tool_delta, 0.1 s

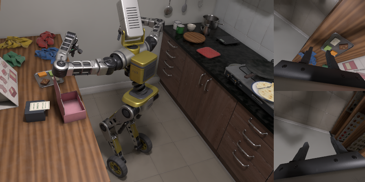R -57 1025 2143, -24 96 17, -58 0 -81, 74. L -404 935 1578, -19 92 35, -67 14 -73, 44. Base. Camera 1141, 5 60 79, 100 -8 0

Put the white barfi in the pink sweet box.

R499501500500500500500 L501501500 B500500568
